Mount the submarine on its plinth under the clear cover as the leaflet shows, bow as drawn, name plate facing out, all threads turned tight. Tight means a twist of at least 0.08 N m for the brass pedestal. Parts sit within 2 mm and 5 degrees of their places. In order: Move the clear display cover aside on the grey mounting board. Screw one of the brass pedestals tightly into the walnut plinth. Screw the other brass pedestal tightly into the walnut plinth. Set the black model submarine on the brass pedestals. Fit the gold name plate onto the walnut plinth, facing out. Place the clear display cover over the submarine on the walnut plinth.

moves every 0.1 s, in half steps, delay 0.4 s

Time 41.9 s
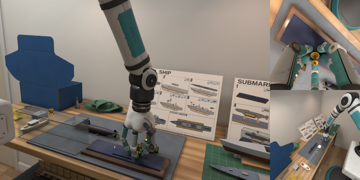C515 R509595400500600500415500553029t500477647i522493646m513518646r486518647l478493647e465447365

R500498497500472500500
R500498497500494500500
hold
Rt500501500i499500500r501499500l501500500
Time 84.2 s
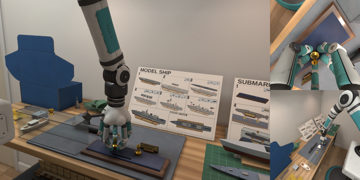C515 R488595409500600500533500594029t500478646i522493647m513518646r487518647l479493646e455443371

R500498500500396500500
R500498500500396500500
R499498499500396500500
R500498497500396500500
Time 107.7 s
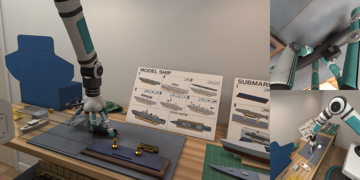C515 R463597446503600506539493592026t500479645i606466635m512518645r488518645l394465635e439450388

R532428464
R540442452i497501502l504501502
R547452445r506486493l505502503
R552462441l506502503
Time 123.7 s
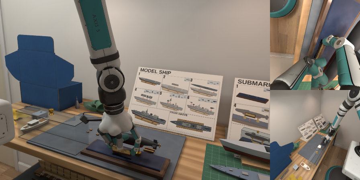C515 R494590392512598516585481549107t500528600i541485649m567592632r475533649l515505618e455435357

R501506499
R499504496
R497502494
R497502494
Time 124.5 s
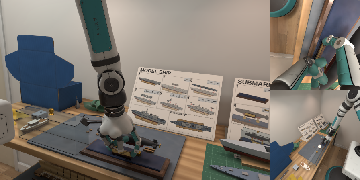C515 R494592392512598516585481550107t500528600i541485649m567592632r475533649l516505617e456436358

R499498499496500501500
R500498500494500503500
R499498501494500503500
R497500503491500506500
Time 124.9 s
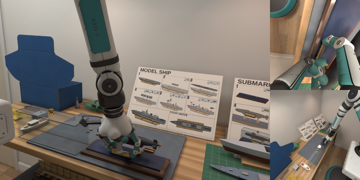C515 R493592392512598516585482550107t500529599i541485649m567592632r475533649l515505618e456436358

R500500503487500507500
R504502504487500510500
R504502504489500511500
R504502501494498508500
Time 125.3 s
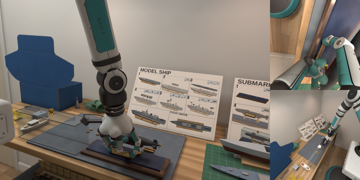C515 R493592392509599511585487551107t500529599i540486649m567592632r474534649l515505618e456437360

R503504500500498506500
R503502500
hold
hold
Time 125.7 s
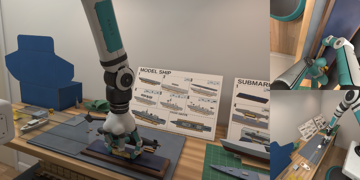C515 R494593393502600503585497552107t500529600i540486649m567592632r474534649l515505618e458439362

hold
Ri509497500r495507500
Rr494508501
Ri510497501r494509501
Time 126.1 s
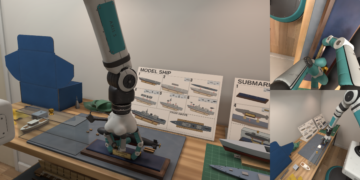C515 R494594393501600504585497552107t500529599i541486649m567592632r474534649l515505618e458440362

Ri508498499r496507500
Ri505499498r498504498
Ri504499498r498504498
Ri501500498r499502498
Rr500501499
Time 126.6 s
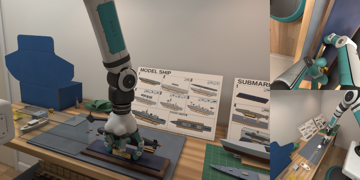C515 R494594393501600504585497552113t500528600i549483650m567592632r469541650l516505617e458440362

hold
hold
hold
Rr500500499
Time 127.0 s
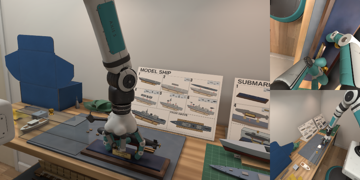C515 R494594393501600504585497552116t500529599i553482647m567592632r467545648l515505618e458440362

hold
R499482499
R500458497
R499428496
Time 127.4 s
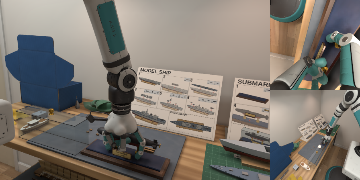C515 R494594393501600504585497552116t500528600i552483647m567592632r467545647l516505617e458440362

R497406494
R497400491
R497408491
R497438494
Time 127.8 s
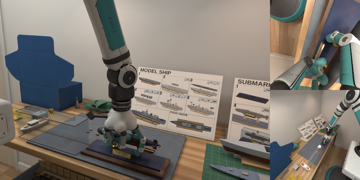C515 R494590393501600504585497552116t500529599i552483647m567592632r468544646l515505618e456437360

R499474496
hold
hold
R500498500
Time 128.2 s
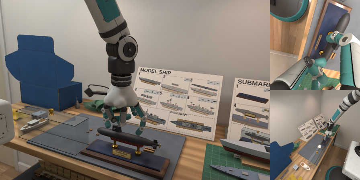C515 R494570392501600504585497552116t500529599i552483647m567592632r468545646l515505618e444427350

Rt500496508i502500500m499499501r499502501l496499505
Rt500474535i511497502m496494506r493509503l476492523
Rt500430552i523493502m490487511r486519502l446483534
Rt500398542i529491500m488483513r483524500l415473525
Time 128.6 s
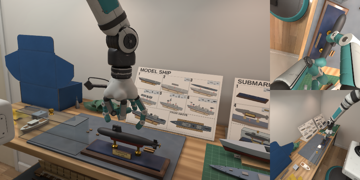C515 R494567392501600504585497552116t500529600i552483647m567592632r468545646l515505618e443426348

Rt500411519i523492497m489485510r486520497l420476507
Rt500443498i513496497
Rt500473493r496505498
hold
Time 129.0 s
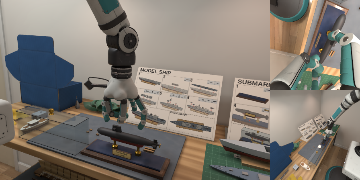C515 R494567392501600504585497552107t500491642i567478649m562585639r459557649l483493646e443426348

Rl496499499
Rt500502499i499500499m500500499r501499499l500500499
Rt500518505i489504504m493490504r507490504l511504504
hold
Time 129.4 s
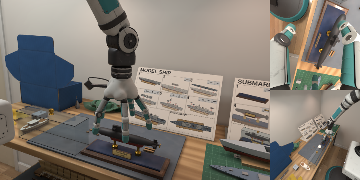C515 R494567392501600504585497552158t500416649i584473647m553574646r448572647l418473648e443426348

Rt500518504i489504503m493490503r507490503l511504503
Rt500519503i488503503m493490503r507490503l512504503
Rt500519502i488503502m493490502r507490502l512503502
Rt500519501i488503502m493490502r507490502l512503502
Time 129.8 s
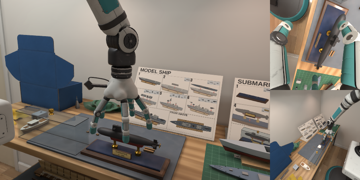C515 R494567392501600504585497552158t500415647i583473647m552572647r449571647l417473647e443426348

Rt500519499i488504501m493490501r507490501l512504501
Rt500518499i489504501m493490501r507490501l512504501
Rt500516497i489504500m493490500r507490500l512504500
Rt500513497i489504500m493490500r507490500l512504500
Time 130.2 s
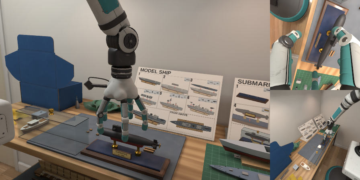C515 R494567392501600504585497552116t500443653i567478651m542557651r458557651l433478652e443426348

Rt500509496i489504499m493490499r507490499l511504499
Rt500508496i489504499m493490499r507491499l511504499
R493498501500498500500i489504498m493491498r507491498l511504498
R466496514500490500500i489503498m493491498r507491498l511504498
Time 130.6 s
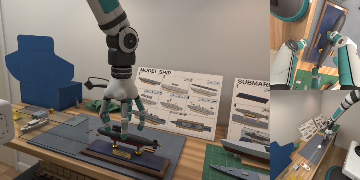C515 R494567392501600504585497552087t500462652i555482652m535548652r465547652l445482653e443426348

R437492527499480499500i489503498m493491498r507491498l511503498
R415490538499466499500i489503497m493491497r507491497l511503497
R402488545500456500500i489504497m494491497r506491497l509503497
R399488548499448501500m495493497r505493497l507502497
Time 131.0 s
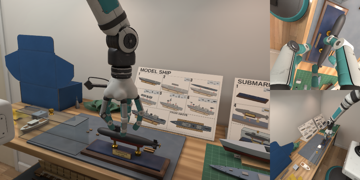C515 R493567393501600503584497553059t500473647i541487651m526535651r475535651l460487651e441425349

R400488547497444500500r503496499
R400488547497440500500
R399488548499440501500m499499500
R399488548500440503500
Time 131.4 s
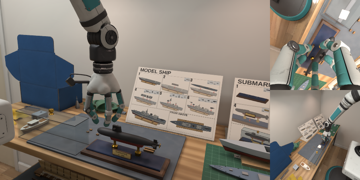C515 R474565402501600503567497574042t500474646i528491648m518525647r482524647l472491648e432423350

R400488547500442503500
R402488545499448501500
R407492545499456501500
R425504537500468503500
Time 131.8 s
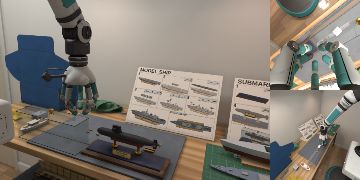C515 R455563411501600501535499594037t500474646i526492647m516522646r484522647l474492647e426422351

R445512526501480501500
R472510511501490501500
hold
R503498497
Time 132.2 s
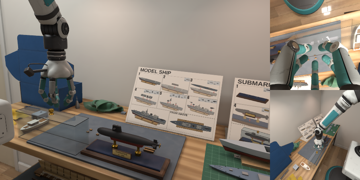C515 R434561421501600500496500600037t500474646i525492647m516522646r484522647l474492647e419422354

hold
hold
hold
hold
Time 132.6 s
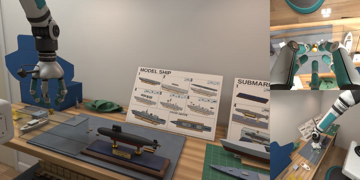C515 R426563425500600500487500599037t500474646i525492647m516522646r484522647l474492647e417424358

R503498497
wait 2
R500500497i499500500r501499500
R501510496t500501499i497501499m499499499r501498499l502501499
R500522494t500505498i492502497m496494497r505494497l507503497
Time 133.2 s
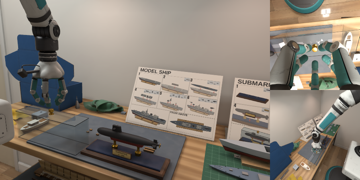C515 R426563425500600500487500599037t500474646i525492647m516522646r484522647l474492647e417424358

R500526497t500501500i498500500m500499500r501499500l501500500
R500524497t500504499i494502498m497495498r504495498l506502498
R500518497t500507497i490503495m494492496r506491495l510503496
R501514496t500499501i503499501m501502501r498502501l498499501
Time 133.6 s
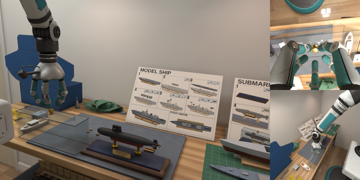C515 R427564425500600500487500599035t500474646i524492647m515521646r485521646l475492646e417424359

R501508499t500496502
R501506499
R500502497m502503502
hold
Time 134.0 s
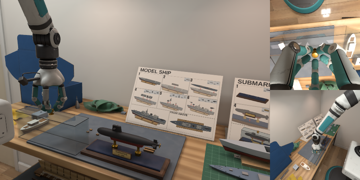C515 R426570425500600500487500599020t500481644i515495643m511514643r490513643l484495643e418426363

hold
hold
Rt500502500i498501500m499498500r501499500l501501500
Rt500505500i495502500m497496500r503496500l504502500
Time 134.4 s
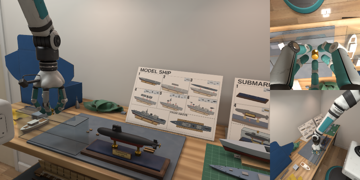C515 R426571425500600500487500599034t500475647i523492647m515520647r485520647l476492646e418426364

Rt500505500m497496500
Rt500505500i495502500m496495500r503496500l504501500
Rt500505500i495502500m496495500r503496500l505501500
Rt500505500i495502500m496495500r503496500
Rt500505500i494502500m496495500r503496500l505501500
Rt500505500i494502500m496495500r503496500l505502500
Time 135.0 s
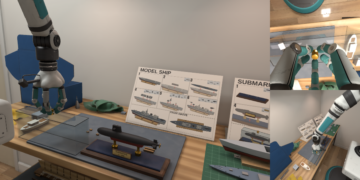C515 R426571425500600500487500599025t500480647i519494647m512517647r488517647l480494646e418426364

Rt500501500i498500500m499499499r503495500l505502500
Ri499500499r501499499l503501500
Rt500511494i484505491m490486490r509488491l513504492
Rt500519488i474508482m484477482r515480483l522507484
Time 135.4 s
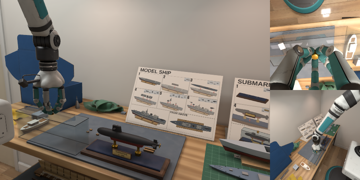C515 R426571425500600500487500599016t500484647i515495647m509513648r490513647l484494647e418426364

R501496499t500520488i472509481m483476481r516478482l524508482
R503476497t500519488i473509481
R503452497t500520487i472509479m483476480r517478480l525508481
R506428494t500522485i469510476m481473476r518475477l528509478
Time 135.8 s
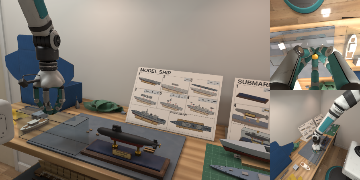C515 R426571425500600500487500599012t500486647i513496647m508511647r491512647l487495646e418426364

R514412492t500525483i467511472m480471473r520473474l530510475
R530412488t500526482i465511470m479470471r521472472l532511473
R544420485
R558434482t500525482
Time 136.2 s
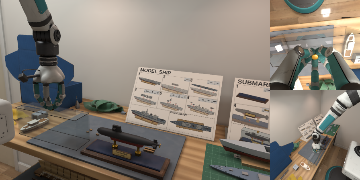C515 R427562425500600500487500599011t500486646i513496647m508511647r492511646l487495646e417423357

R568444478
R575456474
R578462471
R581464471
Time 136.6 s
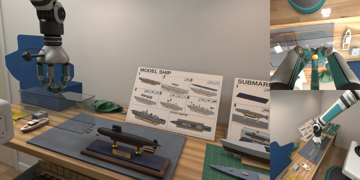C515 R434547422500600501487499599011t500487646i513496647m508511647r492511646l487496646e417420347

R581464471
R580464473
R580464473
R581464474
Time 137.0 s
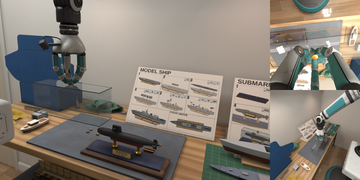C515 R450539417500600500487500599011t500487646i513496647m508511647r492511646l487496646e418418340

R581466471
R581466471
R581466471
R581474471499502499500
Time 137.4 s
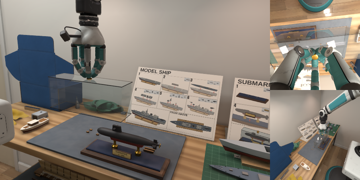C515 R467531412500600500487499599011t500487646i513496647m508511647r492511646l487496646e420418337

R580490473
R567520477
R547548482
R526556489
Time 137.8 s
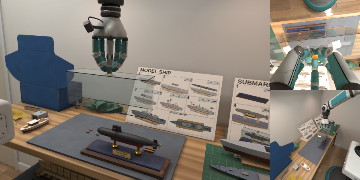C515 R487525405500600500487500599011t500487646i513496647m508511647r492511646l487496646e425419337

R509546494m480469472l532510473
R500524497
R497506497
hold
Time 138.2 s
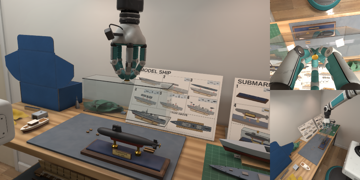C515 R498532402500600500488500599011t500487646i513496647m507511647r492511646l487496646e431420341

hold
hold
hold
R500506497503500503500
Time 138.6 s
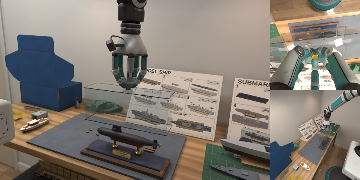C515 R498537402500600500488500599011t500487646i513496647m508511647r492511646l487496646e433421343

R500518497503502506500
R500534497
R500548500501500501500
R499558499
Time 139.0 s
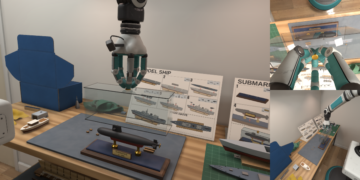C515 R498537402500600500488500599011t500487646i513496647m508511647r492511646l487496646e433421343

R500562497
R499560496
R497554497
R499544499
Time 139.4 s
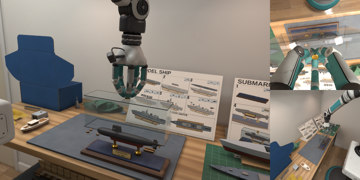C515 R498546402497600501488499599011t500487646i513496647m508511647r492511646l487496646e437423346

R499534499
R500524497
R500516497
R500510497
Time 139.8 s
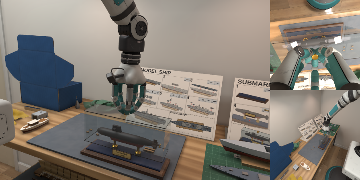C515 R498559402497600501488498599011t500487646i513496647m508511647r492511646l487496646e443427351

R499508499
R499506499
R499504499i466512470r522473472
hold
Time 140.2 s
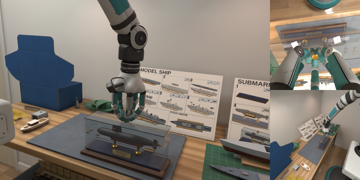C515 R498565402497600501488498599011t500487646i513496647m508511647r492511646l487496646e447429354

hold
hold
hold
R500500497t500513492i480507487m489483488r512485488l518506488
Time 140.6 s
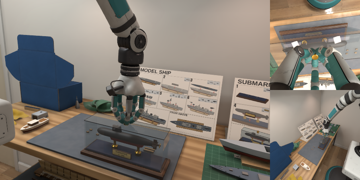C515 R498567402497600501488498599011t500487646i513496647m508511647r492511646l487496646e447430355

Rt500499500i499500500m500499500r500499500l501500500
R501498499i501500500m500501500r500501500l499500500
hold
Rt500500499i500500499m500500499r500500499l500500499
R499500499t500500499i500500499m500500499r499500499l499500499
Rt500496499i504499499m502503499r497504499l496499499
Rt500491500i509497499m506508499r494507500l491497500
Rt500487500i512496499m508510499r493510500l488496500
Rt500491501m506508500r495507501l491497501
Ri505498500
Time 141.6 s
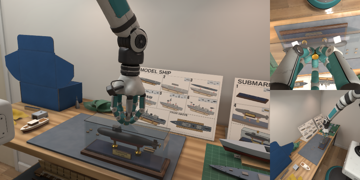C515 R498567402497600501488498599016t500484646i515495647m509513647r490513646l485495646e447430355

hold
hold
hold
hold
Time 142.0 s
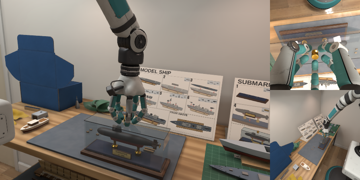C515 R498567402497600501488498599037t500473646i525492646m516521646r485521646l475492646e447430355

hold
R500488497
R500470497
R500446497
R499428499
R499420499
R499426499
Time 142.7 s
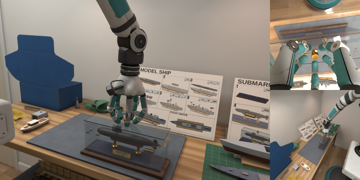C515 R498566402497600501488498599040t500472647i527492646m517523647r484522647l474491646e447430354

R500446497
R500474497
hold
R500500500
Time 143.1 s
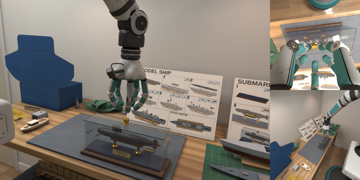C515 R498550402498600502488498599040t500472647i527492646m517523647r484522647l474491646e439424347

hold
hold
hold
hold
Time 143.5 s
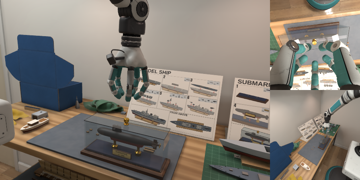C515 R498545402497600501488498599040t500472647i527492646m517523647r484522647l474491646e438423346

hold
hold
hold
hold
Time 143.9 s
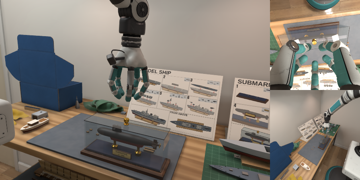C515 R498546402497600501488498599040t500472647i527492646m517523647r484522647l474491646e438423346

hold
hold
hold
hold
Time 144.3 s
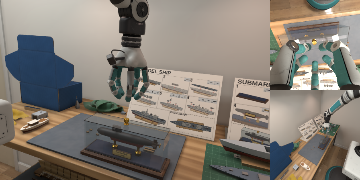C515 R498546402497600501488498599040t500472647i527492646m517523647r484522647l474491646e438423346

done
